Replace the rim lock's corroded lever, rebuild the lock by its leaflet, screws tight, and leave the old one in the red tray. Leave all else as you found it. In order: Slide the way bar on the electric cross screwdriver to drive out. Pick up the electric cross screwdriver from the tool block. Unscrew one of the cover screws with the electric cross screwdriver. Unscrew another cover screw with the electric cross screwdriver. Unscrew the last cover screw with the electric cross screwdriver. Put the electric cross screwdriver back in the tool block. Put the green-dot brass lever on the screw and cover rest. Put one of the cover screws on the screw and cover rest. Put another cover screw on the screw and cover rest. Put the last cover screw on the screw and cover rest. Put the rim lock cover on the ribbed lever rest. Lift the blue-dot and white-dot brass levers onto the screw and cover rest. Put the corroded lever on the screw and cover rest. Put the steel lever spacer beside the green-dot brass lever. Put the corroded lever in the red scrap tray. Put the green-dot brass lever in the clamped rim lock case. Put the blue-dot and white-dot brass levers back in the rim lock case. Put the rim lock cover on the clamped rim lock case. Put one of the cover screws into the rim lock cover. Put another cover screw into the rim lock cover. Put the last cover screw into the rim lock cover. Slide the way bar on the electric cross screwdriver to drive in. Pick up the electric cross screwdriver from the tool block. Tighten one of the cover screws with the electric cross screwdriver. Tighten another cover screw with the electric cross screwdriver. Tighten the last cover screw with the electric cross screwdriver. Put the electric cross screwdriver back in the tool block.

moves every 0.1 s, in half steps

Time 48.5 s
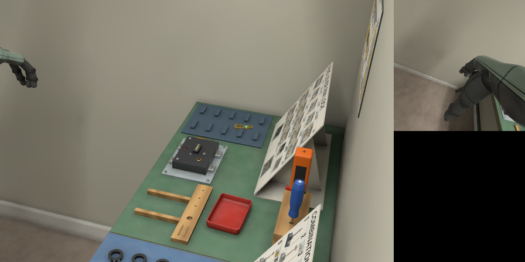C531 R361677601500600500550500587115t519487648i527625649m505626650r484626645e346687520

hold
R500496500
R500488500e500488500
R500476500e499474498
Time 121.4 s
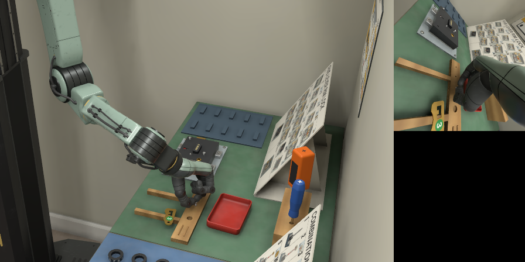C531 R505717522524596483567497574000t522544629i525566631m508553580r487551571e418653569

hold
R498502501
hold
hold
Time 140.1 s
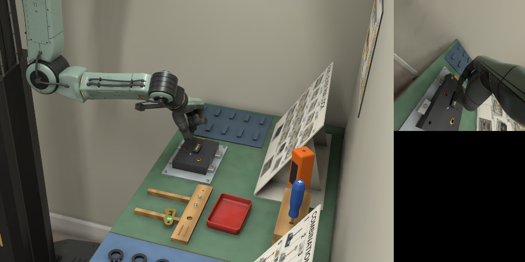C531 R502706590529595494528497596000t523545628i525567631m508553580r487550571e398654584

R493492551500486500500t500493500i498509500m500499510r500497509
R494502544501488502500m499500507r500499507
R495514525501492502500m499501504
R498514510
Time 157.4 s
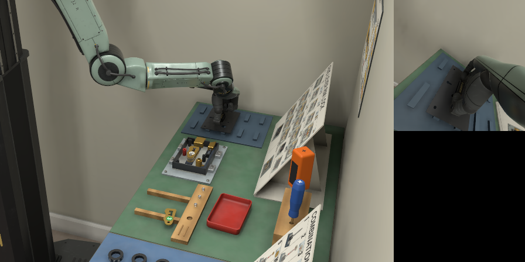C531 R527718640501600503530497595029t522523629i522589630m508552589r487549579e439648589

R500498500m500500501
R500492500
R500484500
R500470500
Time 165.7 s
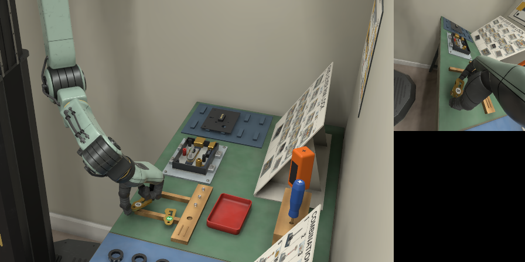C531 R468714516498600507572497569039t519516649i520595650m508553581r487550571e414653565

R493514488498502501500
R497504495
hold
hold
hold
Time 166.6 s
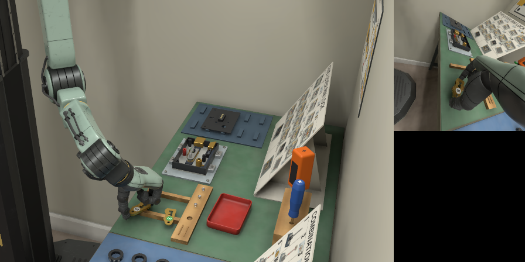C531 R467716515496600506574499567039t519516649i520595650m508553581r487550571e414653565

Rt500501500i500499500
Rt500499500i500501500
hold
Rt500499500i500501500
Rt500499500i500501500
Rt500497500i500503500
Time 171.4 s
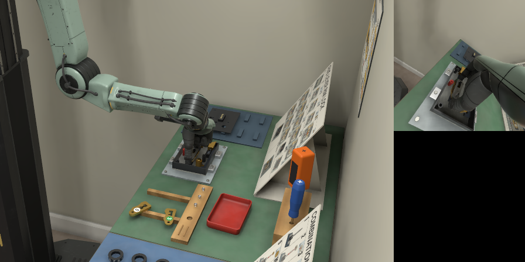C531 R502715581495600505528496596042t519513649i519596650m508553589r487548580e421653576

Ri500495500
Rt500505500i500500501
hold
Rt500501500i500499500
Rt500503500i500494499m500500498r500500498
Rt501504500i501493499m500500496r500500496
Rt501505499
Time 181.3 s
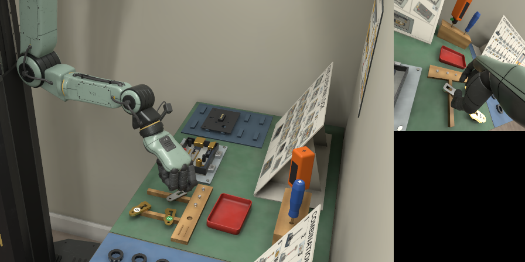C531 R491711530502600499570498428013t522533628i523579630m508553589r487548579e391653590

R500526500498510501500
R500518500
R500506500
hold
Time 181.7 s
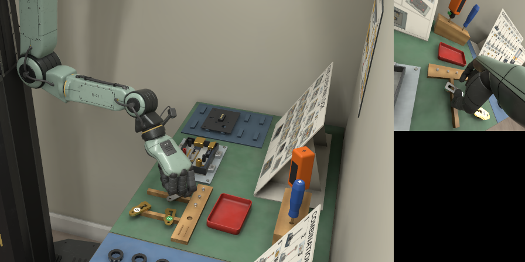C531 R491714529501600498566497425013t522534628i523579630m508553590r487549580e391653590

hold
R499514498
R497526499
R497524499
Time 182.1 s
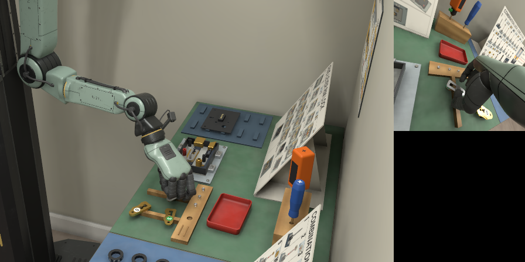C531 R491718529501600498567497425013t522534628i523579630m508553590r487549580e391653590

R500514500499498498500
hold
R500502500
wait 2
Rt500501500i500499500
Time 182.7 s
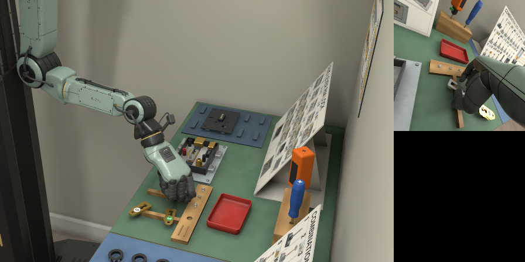C531 R491719529502600497567497426013t522534628i523579630m508553590r487549580e391653590

Rt500505500i501495500
hold
Ri500495500
Ri500495500
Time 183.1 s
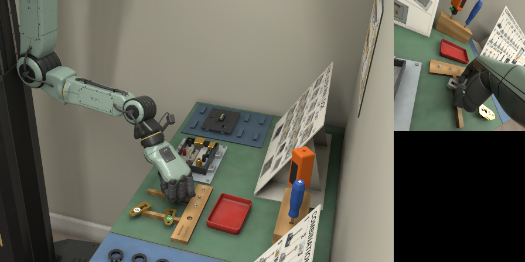C531 R491719529502600497567497426006t523538628i524574630m508553590r487549580e391653590

Ri500495500
Rt500498499i500499499
Rt500501498i500498498m500500497r500500497
Rm500499496r500500496
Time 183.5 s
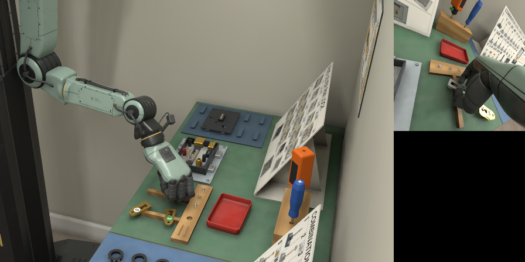C531 R491719529502600497567497426006t522537628i524572630m508553588r487549578e391653590

Rt500504499i500497499m500500496
Rm500500496r500500497
Rm500500496r500500497
Ri501496499m500500496r500500497
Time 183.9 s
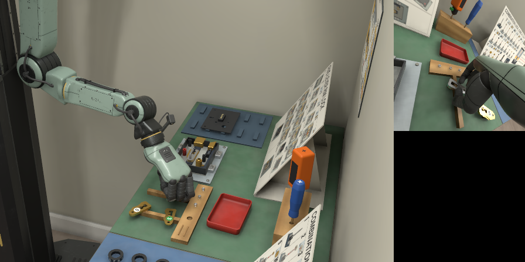C531 R491719529502600497567497426006t522537628i524572630m508552583r487549574e391653590

Rm500500496r500501497
hold
Rm500501498r500501498
R500496500
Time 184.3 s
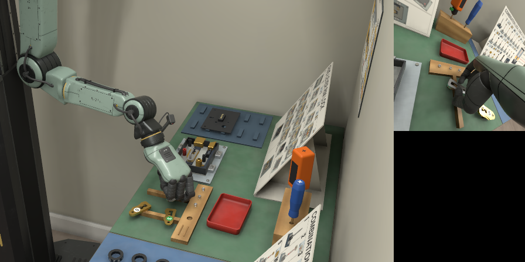C531 R491719529502600497567497426006t522537628i524572631m508553579r487550571e391653590

R500490500m500501499r500501498
R500480500
R499476498500498500500
R499482489500490500500
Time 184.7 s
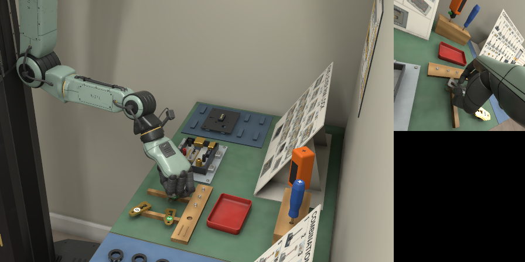C531 R491715529502600497568497427006t522537628i524572631m508554578r487551569e390653590

R497494481500482500500
R497498477502480499500
R497500477500478500500
R499500476500478500500
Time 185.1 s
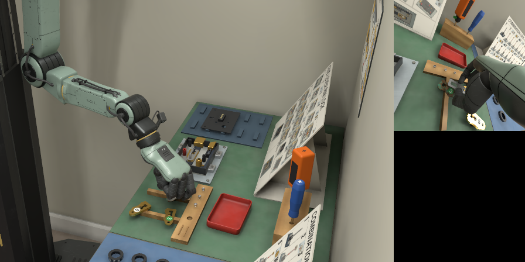C531 R490715525503600498578497437006t522537628i524572631m508554578r487551569e393653591

R496500475500478500500
R496500475500478500500
R497500477500478500500
R497500477500476500500
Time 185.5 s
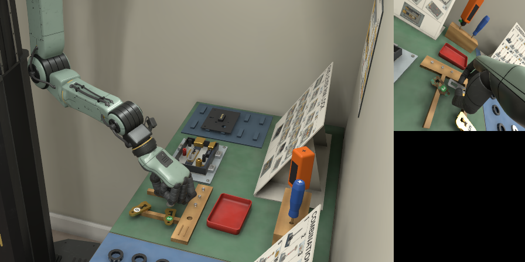C531 R490715519503600499589497454006t522537628i524572631m508554578r487551569e398654590

R496500475500476500500
R496500475500478500500
R497500477500478500500
R497500477500478500500
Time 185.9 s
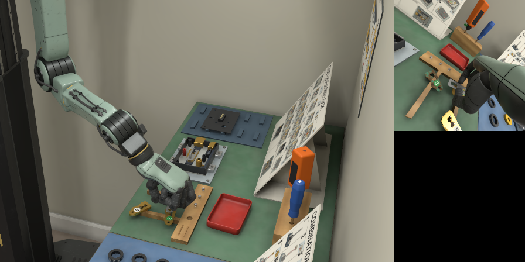C531 R489715513504600499595496470006t522537628i524572631m508554578r487551569e403654586

R496502475501478502500
R496500475500478500500t501504499i500496498
R497502477500480500500
R497514486501486502500
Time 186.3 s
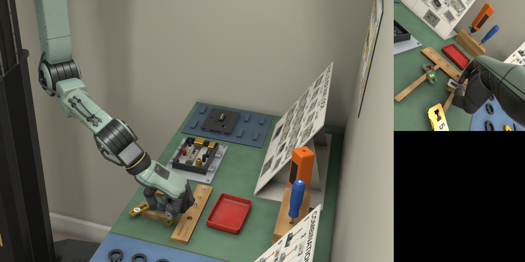C531 R488716508504600500599496486006t523537629i524572631m508554578r487551569e407654580

R499522494501492502500
R499518498
hold
hold
hold
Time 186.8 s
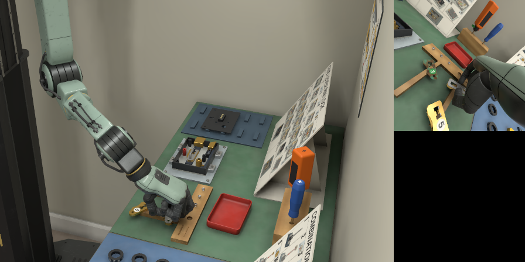C531 R488719508503600500599497488006t523537629i524572631m508554578r487551569e409654578

hold
hold
R502502499500502500500
R502502499501502502500
R500502500501502502500
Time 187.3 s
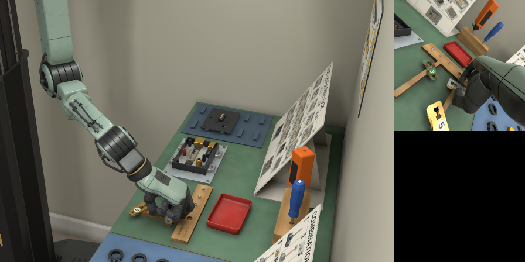C531 R488719508502600501599498487006t523537629i524572631m508554578r487551569e409654577

R500502500503502501500
R502502499503502501500
R502500499501504502500
R500502500501504502500t501503499i501497498
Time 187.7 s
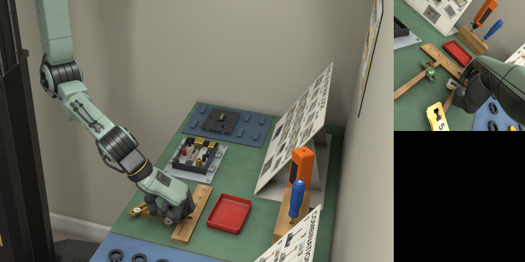C531 R488719508501600502599499485006t523537629i524572631m508554578r487551569e409654577

Rt500501500i500499500
Rt500499500i500501500
hold
Rt500498500i500502500
hold
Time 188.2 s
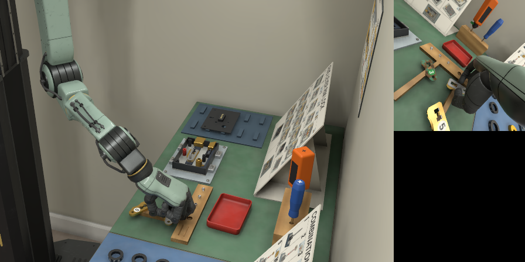C531 R488719508501600502599499484008t523536629i524573631m508554578r487551569e409654577

Rt500496500i500503500
Rt500495501i499503500
Rt500496500
Rt500498500
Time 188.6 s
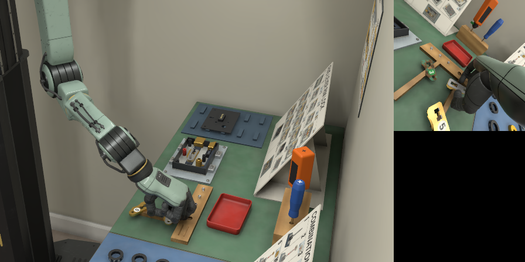C531 R488719508501600502599499484014t523532629i523576631m508554578r487551569e409654577

Rt500501500i500502500m500499503r500499503
Rt500503500m500499506r500499506
Rm500499508r500499507
Rm500500506r500499506
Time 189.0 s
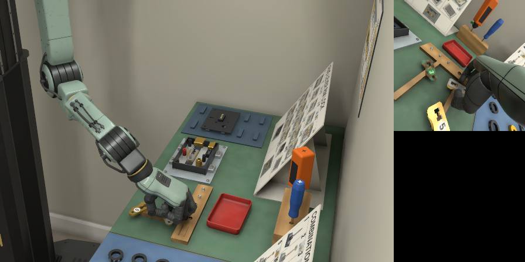C531 R488719508501600502599499484012t523534629i523578631m508552585r487549576e409654577

hold
R500498500
R500490500m500500501
R501480502
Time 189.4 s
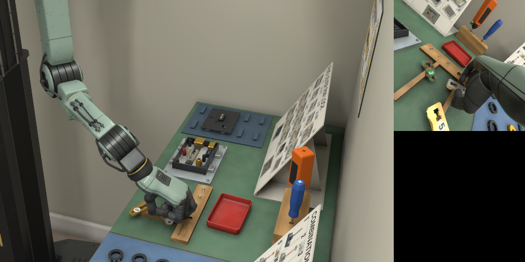C531 R488718508501600502599499484012t523534629i523578631m508553588r487549578e409654577

R502474512500510500500m500500501r500500501
R501474524500520500500m500500501
R503484537500528500500m500500501
R504494543498532501500m500500501r500500501
